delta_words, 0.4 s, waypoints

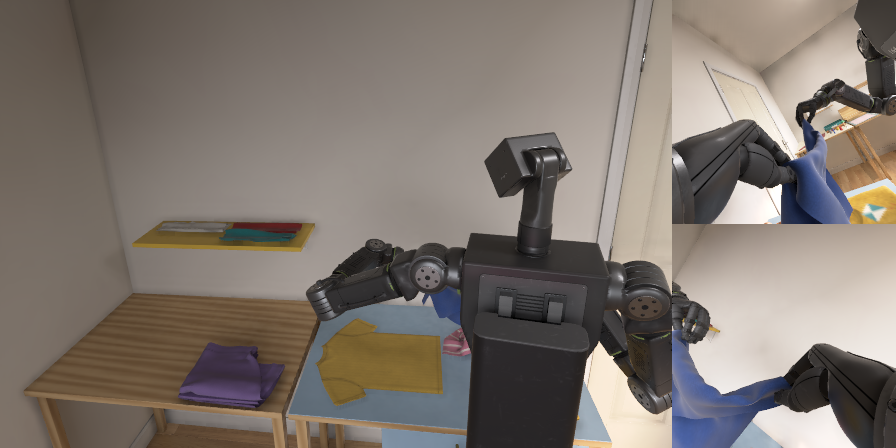R 501 681 1290, -42 72 55, -5 -62 78, 0, tips 10 36 104, 15 42 105, 3 40 106, -11 38 102, -24 40 92. L 278 696 1345, 65 72 -22, -75 65 -10, 0, tips 12 -31 106, 16 -42 105, 5 -42 107, -10 -38 103, -23 -40 92. Base. Camera 1906, -2 36 93, 100 5 0

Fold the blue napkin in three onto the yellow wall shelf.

R left 15 up 38 away 11 tipaway 8 cw 6 tipright 13t505516493i502489495m501494496r500500500l500500500 L left 6 down 25 near 3 tipnear 2 ccw 3 tipright 1 open 1t503479493i501510496m499508496r500499500l500500500 B500500500
